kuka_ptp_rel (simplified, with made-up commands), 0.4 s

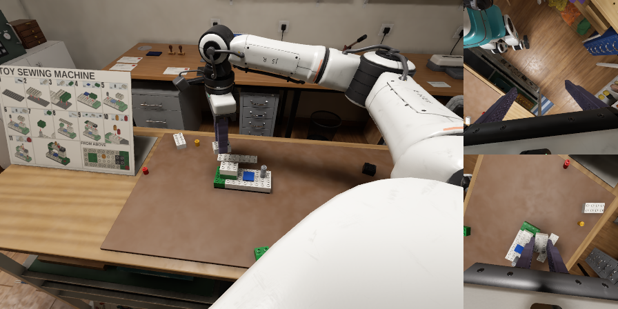R joints 83 58 -78 92 -94 96 -29, 492 -352 975, 0 0 -100, 88 -48 1, 30. L joints 2 132 25 95 137 -106 21, 332 376 1275, 0 0 -100, 0 100 0, 128. Torso joints 398. Base. Head -43 43. Camera 131 -56 1372, 54 -50 -68, -68 -73 0

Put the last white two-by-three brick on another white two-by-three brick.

R: PTP_REL {A1 -0.68, A2 4.51, A3 1.22, A4 10.09, A5 1.31, A6 0.72, A7 22.11}
R: GRIP(20.5)
